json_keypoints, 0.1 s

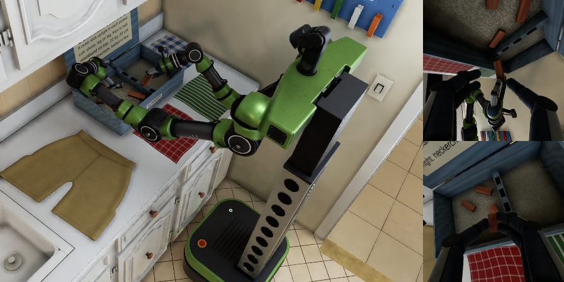R 669 13 167, 60 14 -79, -15 -95 -28, 8, tips 0 -14 145, 12 12 146, -12 12 147. L 729 157 204, -28 -69 -67, 72 -62 33, 44, tips 0 31 145, 12 -30 147, -12 -30 147. Base. Camera -259 1169 1539, 28 -58 -77, -79 -59 15
{"right": {"points": [597.1, -2.9, 261.6, 670.9, 26.9, 170.6, 666.6, -0.1, 162.7], "thumb": [0.0, -14.0, 144.8], "index": [11.5, 11.7, 146.4], "middle": [-11.5, 11.6, 147.1]}, "left": {"points": [762.8, 239.0, 283.8, 751.4, 137.0, 213.9, 705.7, 176.3, 193.1], "thumb": [0.0, 31.0, 145.2], "index": [11.5, -29.8, 146.5], "middle": [-11.5, -29.9, 146.7]}, "base": [0.0, 0.0, 0.000]}

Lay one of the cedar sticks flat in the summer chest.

{"right": {"points": [607.4, -10.3, 260.9, 669.3, 12.1, 160.0, 667.5, -7.5, 156.6], "thumb": [0.0, 0.0, 138.3], "index": [11.5, 1.0, 141.9], "middle": [-11.5, -2.3, 141.2]}, "left": {"points": [762.7, 238.9, 283.8, 751.4, 136.9, 213.9, 705.6, 176.2, 193.1], "thumb": [0.0, 31.2, 145.2], "index": [11.5, -29.6, 146.5], "middle": [-11.5, -30.4, 146.7]}}
